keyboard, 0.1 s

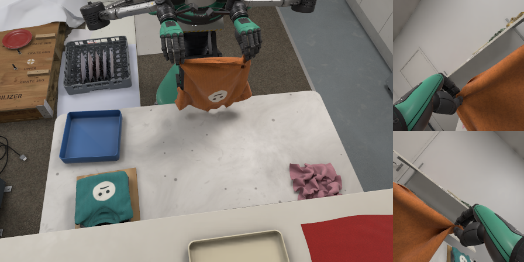R -43 735 751, 14 73 -66, 15 -68 -72, 0, tips 18 48 121, 20 61 126, 4 55 124, -13 52 121, -28 54 109. L 189 751 789, 18 74 -65, -18 68 71, 0, tips 16 -48 121, 17 -62 127, 3 -53 125, -12 -48 122, -27 -50 110. Base. Camera 1093, 1 85 53, 100 -2 0

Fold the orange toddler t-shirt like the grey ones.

R> f9 s6 i1 L> f9 s7 i1
